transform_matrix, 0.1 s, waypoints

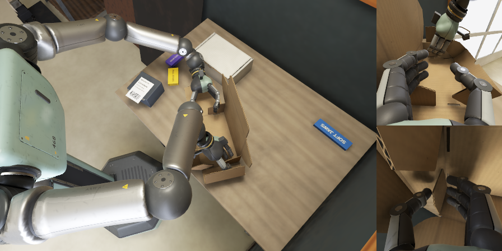R 603 -151 59, 40 -33 -86, 8 94 -32, 27, tips 0 -24 145, 23 22 146, 0 21 147, -23 21 146. L 593 62 106, -5 -100 -7, -100 5 -2, 41, tips 0 30 144, 23 -28 147, 0 -29 147, -23 -28 147. Base. Camera 496 -374 967, 0 41 -91, 96 -25 -11
right matrix: -0.914 0.081 0.398 0.603 -0.060 0.942 -0.329 -0.151 -0.402 -0.325 -0.856 0.059; gripper: 0.027; thumb: 0.000 -0.024 0.145; index: 0.023 0.022 0.146; middle: 0.000 0.021 0.147; ring: -0.023 0.021 0.146
left matrix: -0.025 -0.999 -0.049 0.593 -0.073 0.050 -0.996 0.062 0.997 -0.021 -0.074 0.106; gripper: 0.041; thumb: 0.000 0.030 0.144; index: 0.023 -0.028 0.147; middle: 0.000 -0.029 0.147; ring: -0.023 -0.028 0.147
base: 0.000 0.000 0.000

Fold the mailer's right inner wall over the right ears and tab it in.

right matrix: -0.916 0.080 0.394 0.577 -0.062 0.940 -0.336 -0.150 -0.397 -0.332 -0.856 0.059; gripper: 0.028; thumb: 0.000 -0.024 0.144; ring: -0.023 0.022 0.146
left matrix: -0.003 -0.999 -0.047 0.592 -0.071 0.047 -0.996 0.063 0.997 0.001 -0.071 0.100; index: 0.023 -0.027 0.146; ring: -0.023 -0.032 0.147
base: 0.000 0.000 0.001
